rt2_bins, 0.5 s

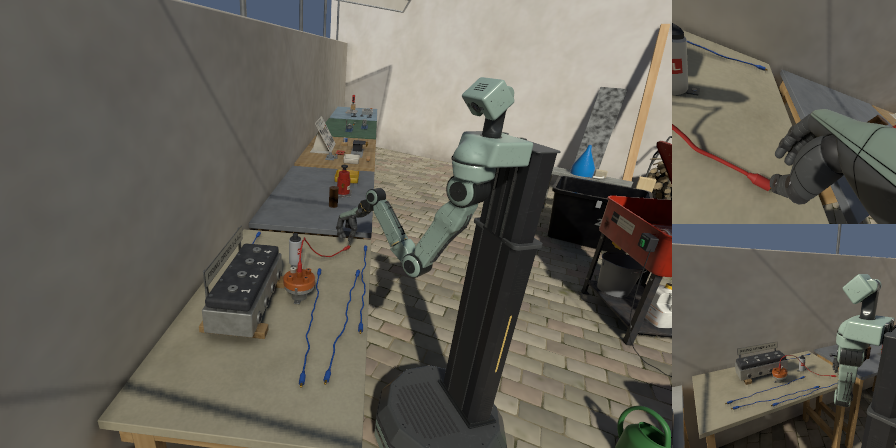R 352 -483 59, 7 4 -100, 53 -85 0, 26, tips 20 34 148, 31 79 150, 8 78 150, -13 49 80. Base. Camera 887 1122 870, -26 -88 -40, -96 27 4

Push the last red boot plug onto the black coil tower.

0 132 143 99 120 142 138 198 128 128 128 128 128 128 128 128 128 128 128 128 128 128 128
